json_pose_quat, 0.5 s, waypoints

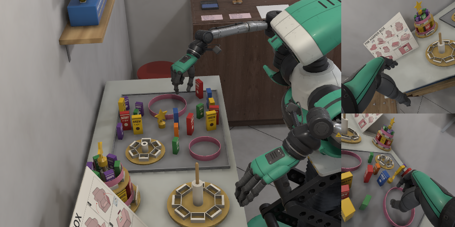R 432 -339 122, 12 17 -98, 86 47 18, 24, tips 15 19 124, 15 73 126, 6 43 75, -10 40 66, -21 39 59. L 351 382 260, 0 0 -100, -100 0 0, 96, tips 15 12 123, 21 -106 124, 4 -106 125, -13 -107 122, -28 -104 102. Base. Camera 632 1090 1009, -8 -82 -57, -99 14 -6
{"right": {"position": [0.432, -0.339, 0.122], "rotation": [0.008, 0.506, 0.857, 0.103], "gripper": 0.024, "thumb": [0.015, 0.019, 0.124], "index": [0.015, 0.073, 0.126], "middle": [0.006, 0.043, 0.075], "ring": [-0.010, 0.040, 0.066], "little": [-0.021, 0.039, 0.059]}, "left": {"position": [0.351, 0.382, 0.260], "rotation": [0.000, 0.707, -0.707, -0.002], "gripper": 0.096, "thumb": [0.015, 0.012, 0.123], "index": [0.021, -0.106, 0.124], "middle": [0.004, -0.106, 0.125], "ring": [-0.013, -0.107, 0.122], "little": [-0.028, -0.104, 0.102]}, "base": [0.000, 0.000, 0.000]}

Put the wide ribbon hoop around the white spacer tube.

{"right": {"position": [0.424, -0.429, 0.058], "rotation": [0.053, 0.552, 0.826, 0.099], "thumb": [0.016, 0.019, 0.124], "index": [0.016, 0.073, 0.125]}, "left": {"rotation": [0.000, 0.707, -0.707, -0.003]}}
